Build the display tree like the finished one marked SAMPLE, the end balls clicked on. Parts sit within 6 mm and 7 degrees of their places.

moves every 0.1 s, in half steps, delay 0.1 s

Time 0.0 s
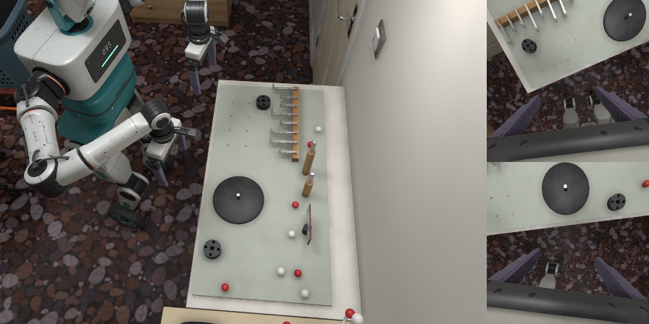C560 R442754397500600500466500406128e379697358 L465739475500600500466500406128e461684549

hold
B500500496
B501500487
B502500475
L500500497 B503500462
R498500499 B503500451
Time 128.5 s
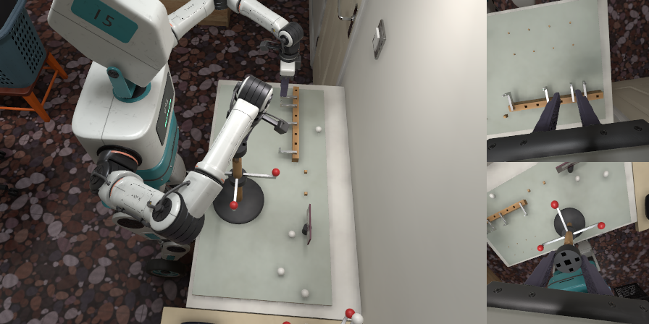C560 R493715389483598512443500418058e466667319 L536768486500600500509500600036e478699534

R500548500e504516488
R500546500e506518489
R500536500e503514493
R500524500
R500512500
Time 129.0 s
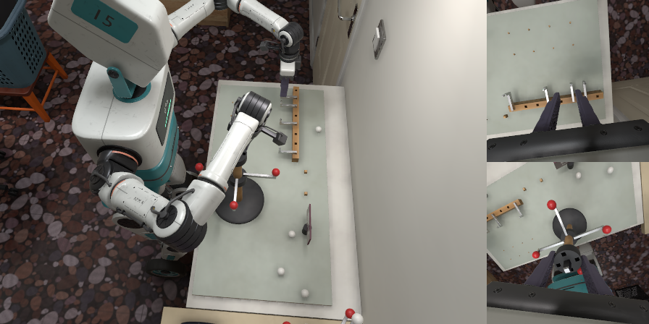C560 R493727389483598512443500418058e467671317 L536768486500600501509499600036e478699534

hold
hold
R500502500500500500518 L500500500500500500490
hold
hold
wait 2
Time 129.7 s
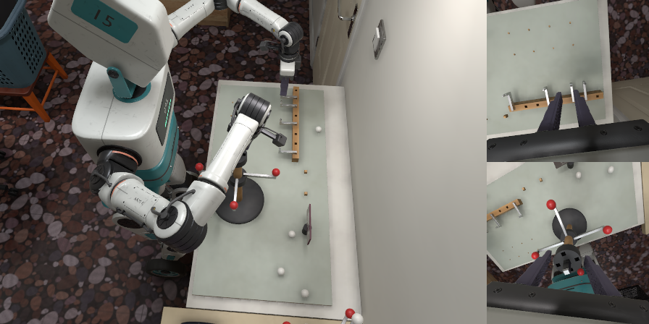C560 R493728389483598512443500418076e467672317 L536768486500600500509500600026e478699534

hold
R501496498 L503500503
R504482498 L516500513
R507464495 L530504527
R513440484 L550520546
R521424471498500499500 L564538557
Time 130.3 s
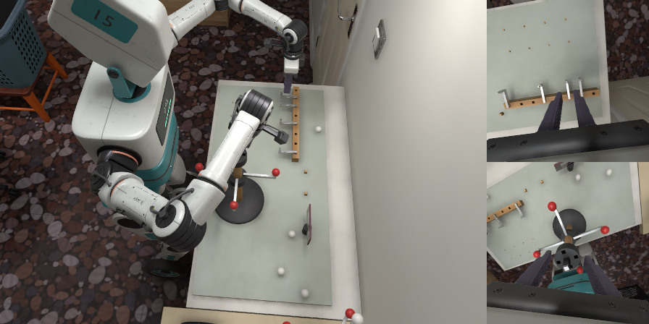C560 R494722388483598512443500418076e466671317 L541769490500600500509500600026e479699533

R532436444498500496500e481482495 L550560546
R541460415497502495500e476494478 L530572527
R544494392495502493500e479516462 L512558510
R546528386493502492500e479530452 L504534501
R544554389493502492500e479538452 L502514501498498499500
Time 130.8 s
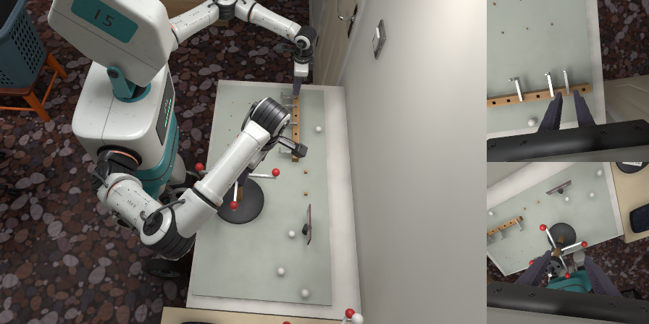C560 R504712367488599510442501419076e461669313 L550784499500600500509500600026e483706529

R540570396493502492500e478544454
R537582404493502492500e478546457
R535590410494502495500e482546462
R532596416494502495500e481544466
R530600421493502492500
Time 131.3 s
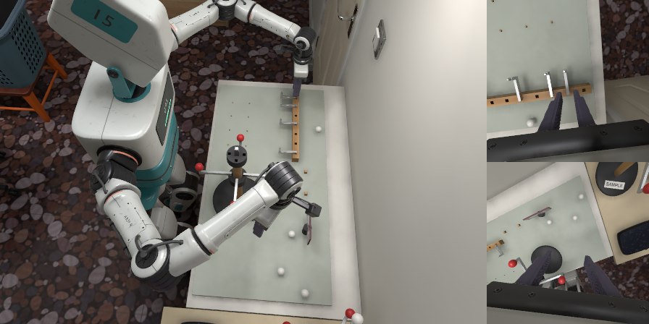C560 R514733339493600505440500420076e456682300 L550785499500600499508501600026e482706530

R526602426493502492500
R525604430495502493500
R523598439497502495500
R519586451497502495500
R514562467
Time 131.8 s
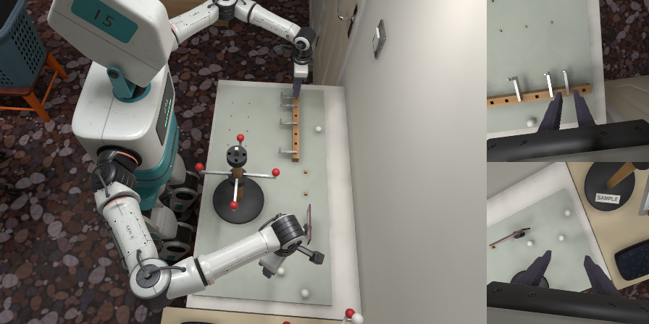C560 R521761320498600501439500421076e452694294 L550785499500600499508501600026e482706530

R508538481
R503516490
Re496494499
hold
hold
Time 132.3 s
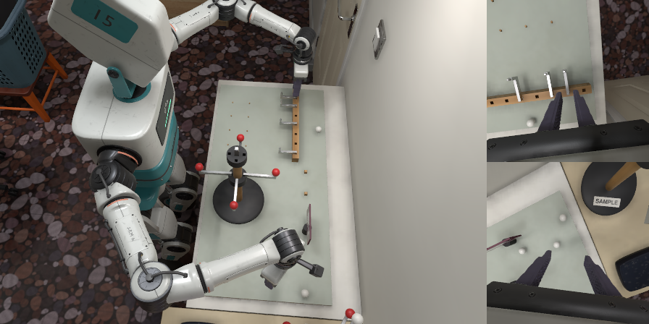C560 R522768316500600500439500421076e451697293 L550785499500600499508501600026e482706530

L498518499
L498534499
L500538500
L500534500
L500524500
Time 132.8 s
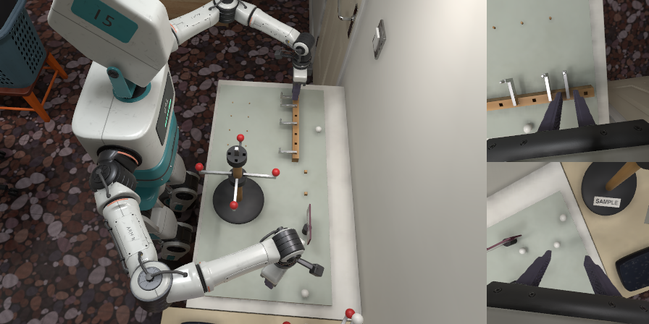C560 R522768316500600500439500421076e451697293 L550791499500600499508501600026e483709529

L500514500
L500506500
L500502500
hold
hold
L500500500500500500474
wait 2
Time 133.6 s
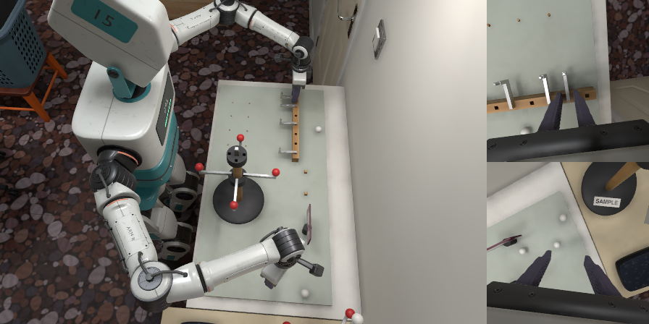C560 R522768316500600500439500421076e451697293 L550794499500600499508501600026e483710529

hold
hold
hold
L500492500
L500478500
L500462500
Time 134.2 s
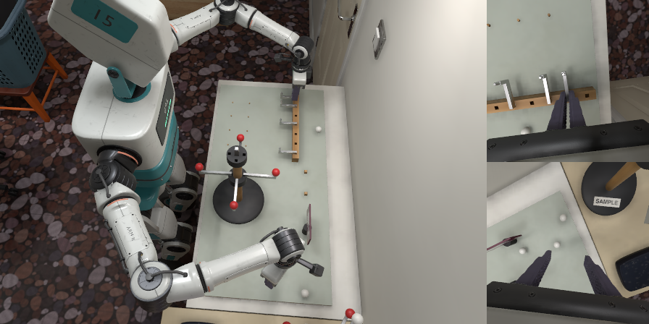C560 R522768316500600500439500421076e451697293 L550794499500600500508500600007e483710529

L500450500
L497430495
L493406487
L485390470e497448497
L475388454
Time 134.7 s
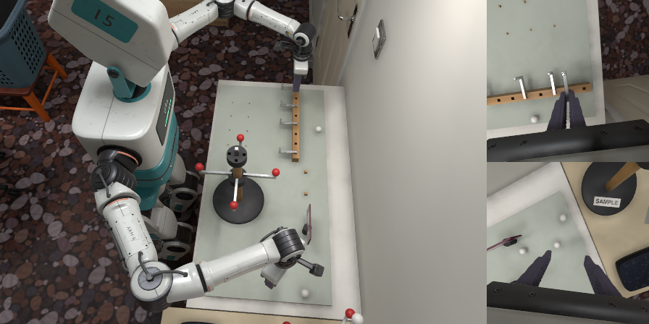C560 R522768316500600500439500421076e451697293 L549777497501600499508501600007e482704531

L465392438
L461398427500500503500
L457406419
L452414413500502503500
L448420409
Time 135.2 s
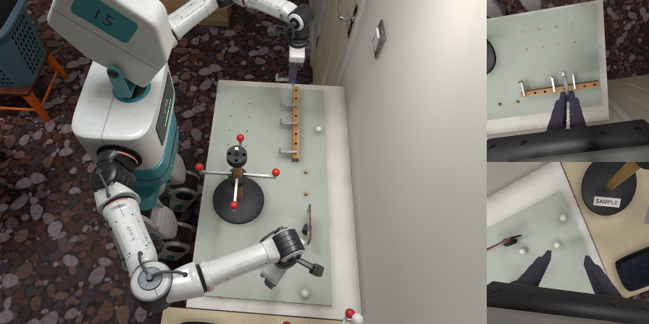C560 R522768316500600500439500421076e451697293 L539745478500600500508500600007e483688525

L446426405500500503500
L446432402
L445436399e512454443
L444440398e509452438
L441444398499500502500e507452431
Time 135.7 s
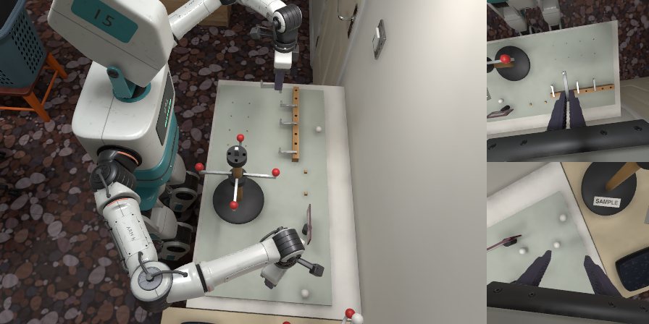C560 R522768316500600500439500421076e451697293 L525727454499600501508499600007e486678514

L439448397e496442425
L439450394499502502500e490442420
R500500500 L437454393e492454414
L436458392499500502500e492464411
L436464392e487470407
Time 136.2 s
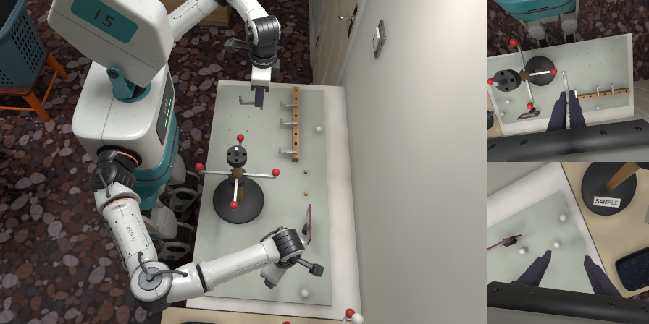C560 R522768316500600500439500421076e451697293 L508713425498600501509499600007e485664492

L434468390499500502500e481476402
L435480396e479482406
L439492404499500502500e478490416
L454510427e485498439
L473530457
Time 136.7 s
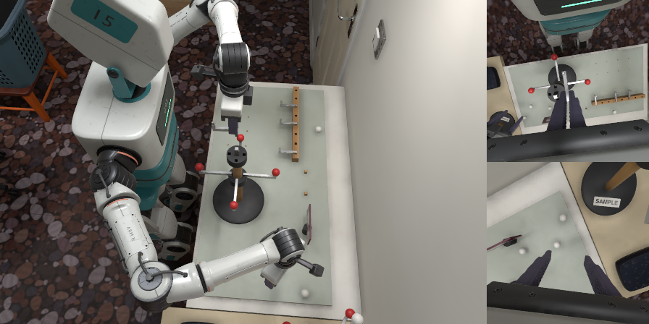C560 R522768316500600500439500421076e451697293 L489706396497600502509499600007e479658466

L489536481
L498524496
L500510500
hold
hold
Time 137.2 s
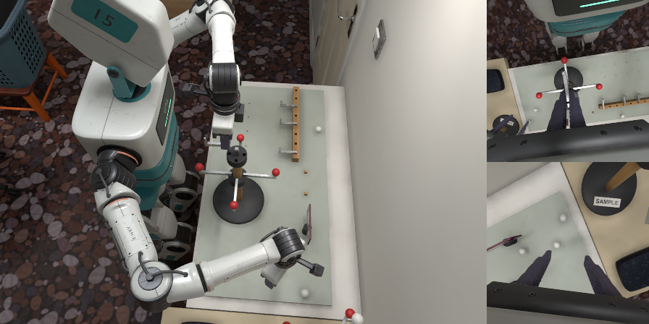C560 R522768316500600500439500421076e451697293 L486712390496600501509500600007e479659462

hold
L502504501499500507500
L503508500500500513500
L503508500501500511500
L501506498502500507500
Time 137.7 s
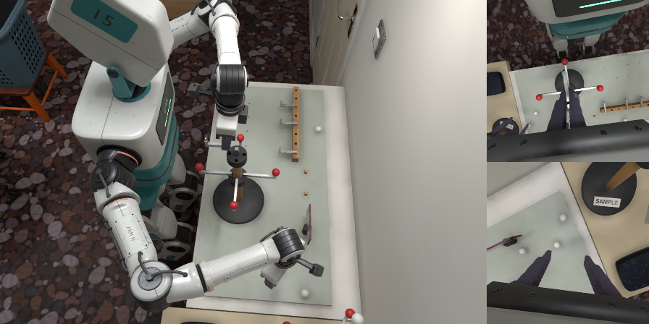C560 R522768316500600500439500421076e451697293 L486713390490600501509500600007e481661462

hold
hold
hold
L499502502
L499508502
L500512500
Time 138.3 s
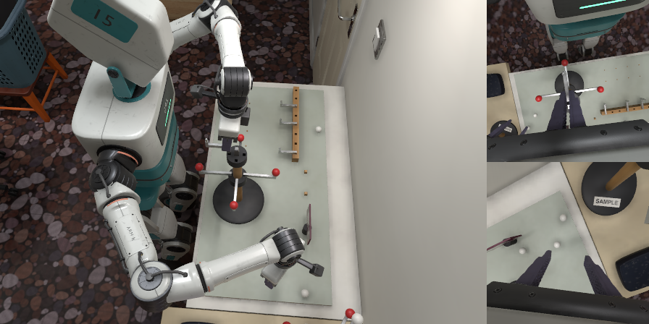C560 R522768316500600500439500421076e451697293 L486714390489599501509500600007e482662461

L500514500
L500514500
L500512500
hold
hold
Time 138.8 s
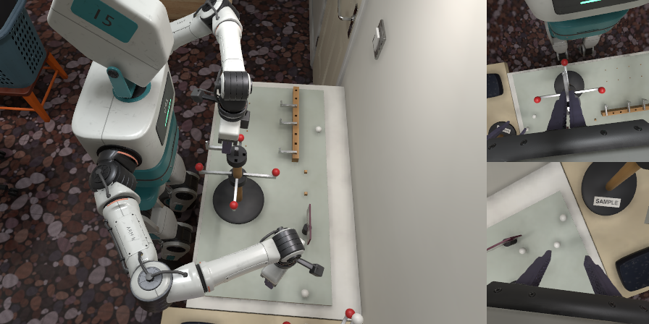C560 R522768316500600500439500421076e451697293 L486717390489599501509500600007e483663462

hold
L500510500
L500520500
L500522500
L500518500
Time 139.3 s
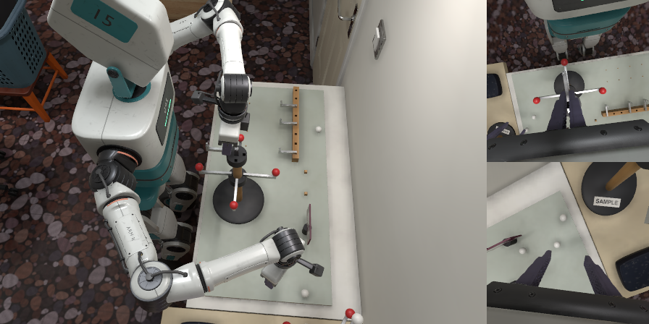C560 R522768316500600500439500421076e451697293 L486720390489599502509499600007e483664462

L500512500
hold
hold
L502504501500500500519
hold
hold
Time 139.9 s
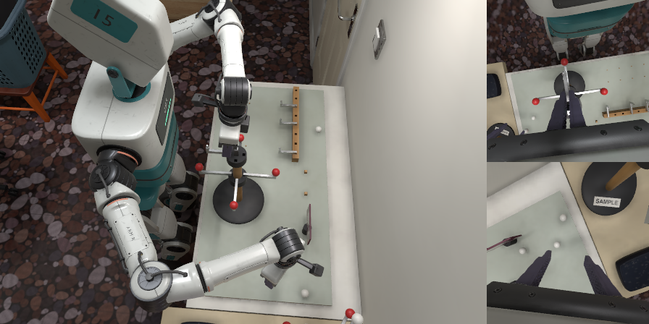C560 R522768316500600500439500421076e451697293 L486722390489599501509500600007e484665463

hold
hold
L500504500
L500500500
L503486500
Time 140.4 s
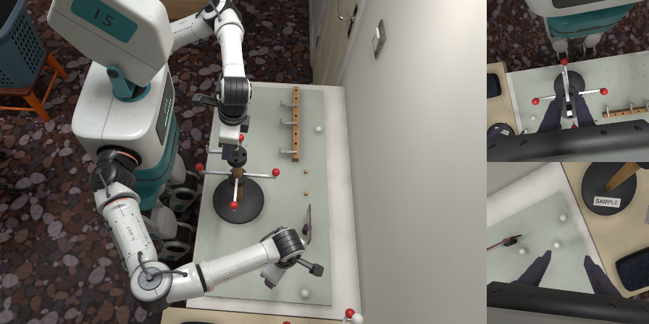C560 R522768316500600500439500421076e451697293 L486722390489599501509500600025e484665463

L506464499
L510434503
L518414512
L534416540
L551430570500500497500e487472538
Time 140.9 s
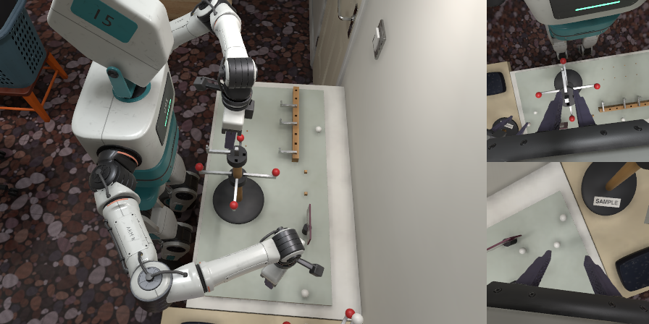C560 R522768316500600500439500421076e451697293 L489706392489599501509500600026e481661461

L565458594e493474566
L568486607500500497500e499484581
L570510611e504494588
L568528609501500496500e509508587
L565542607e512522587
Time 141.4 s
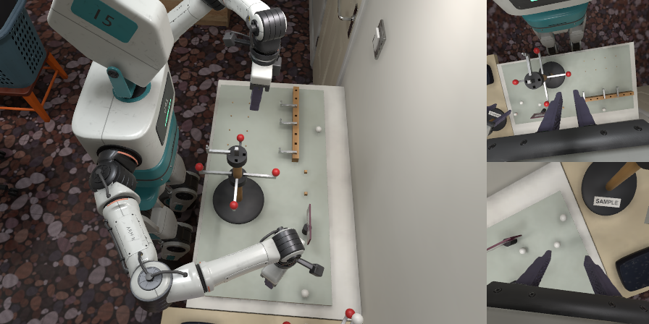C560 R522768316500600500439500421076e451697293 L508701419491600500509501600026e480656479

L563554603501500496500
L562564599
L559570596501500496500
L555576591
L553582587500500497500
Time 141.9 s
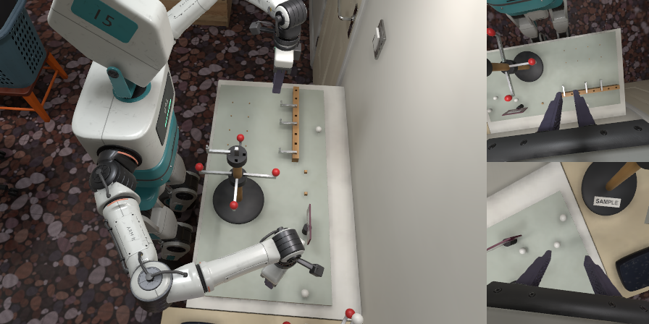C560 R522768316500600500439500421076e451697293 L525718447495600500509500600026e483665502

L552588586500500497500
L550590581501500496500
L546594576e495542545
L543600574501500496500e499548540
L541604570e501558537
